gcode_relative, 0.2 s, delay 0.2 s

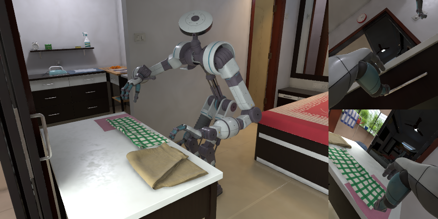R 671 -49 999, 39 15 -91, 82 40 41, 90, tips 21 3 153, 30 113 154, 5 113 154. L 577 339 802, 91 -3 -42, -42 0 -91, 50, tips 21 -23 153, 30 -94 154, 5 -93 155. Base. Camera 1290 1363 1394, -51 -81 -30, -84 54 -3

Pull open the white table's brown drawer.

T1 G91 G1 X9.0 Y11.3 Z6.6 A-1.3 B3.2 C4.8 S89.9
T2 G91 G1 X3.7 Y-4.8 Z-12.0 A0.1 B-1.9 C-0.1 S49.8
